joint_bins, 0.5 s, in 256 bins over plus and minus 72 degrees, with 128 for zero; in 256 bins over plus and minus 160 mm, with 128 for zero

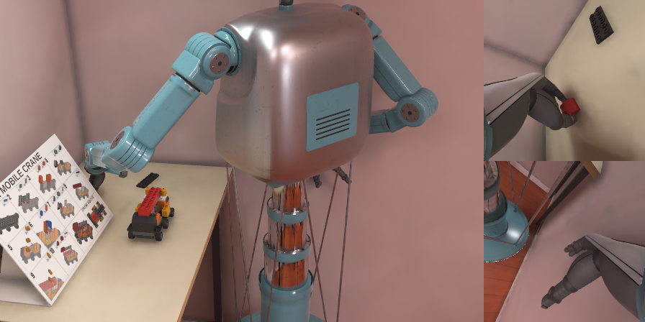R joints -50 14 -4 122 -2 -52 -10, 93 -275 -12, -28 -30 -91, 87 33 -38, 96, tips 15 -12 123, 21 106 124, 4 106 125. L joints 10 45 -25 76 -136 29 156, 461 421 16, 15 27 -95, -89 46 -1, 15, tips 15 -25 124, 15 -67 125, 7 -44 72. Torso joints 436. Base. Camera -1194 1030 982, 72 -52 -45, -59 -81 -1

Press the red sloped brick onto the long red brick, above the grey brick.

128 128 128 128 128 128 128 255 128 128 128 128 128 128 128 128 128 123 139 138 149 137 142 123 0 128 126 127 128 130 127 128 128 124 128 128 128 128
